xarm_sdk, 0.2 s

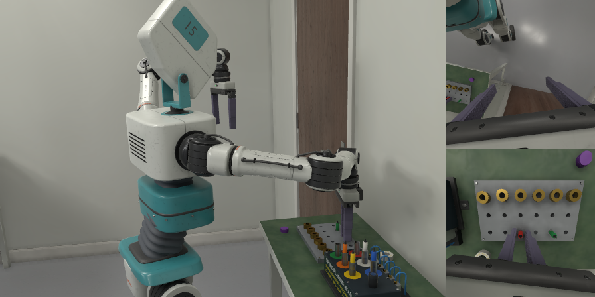R 508 -279 31, 0 0 -100, 50 87 0, 22. L 360 255 343, 0 0 -100, 0 100 0, 128. Base. Camera -417 -1294 652, 43 87 -23, 89 -45 -5
right.set_servo_cartesian([507.9, -278.9, 31.3, 180.0, -0.1, 150.0])
right.set_gripper_position(148)
left.set_servo_cartesian([359.8, 254.8, 343.3, -180.0, 0.1, -179.9])
left.set_gripper_position(850)
base.move(0.0, 0.0, 0.0)

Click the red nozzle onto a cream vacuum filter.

right.set_servo_cartesian([507.7, -279.0, 30.8, 180.0, 0.1, 149.9])
right.set_gripper_position(1)
left.set_servo_cartesian([359.7, 254.9, 343.3, -180.0, 0.1, -179.9])
base.move(-0.1, 0.0, 0.0)
